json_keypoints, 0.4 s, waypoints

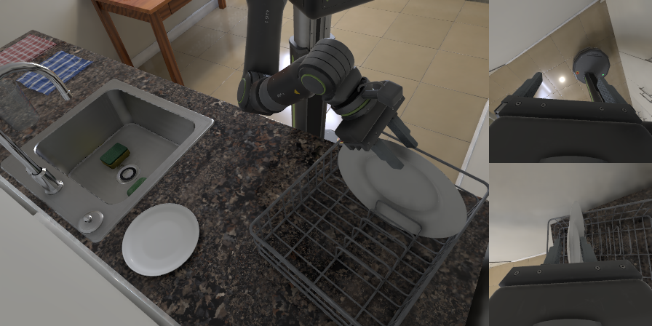R 667 -242 261, 48 49 -73, 44 -85 -29, 36. L 311 320 288, 0 0 -100, 0 -100 0, 110. Camera 935 -571 719, -62 12 -77, 35 93 -13
{"right": {"points": [610.0, -301.5, 348.2, 654.7, -218.2, 269.1, 679.3, -266.0, 252.7]}, "left": {"points": [311.0, 319.6, 407.5, 310.8, 254.7, 287.5, 310.7, 384.7, 287.6]}}

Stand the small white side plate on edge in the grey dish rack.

{"right": {"points": [595.1, -317.7, 378.9, 639.9, -234.5, 299.7, 664.4, -282.3, 283.3]}, "left": {"points": [310.9, 319.2, 407.8, 310.8, 254.3, 287.8, 310.8, 384.3, 287.9]}}
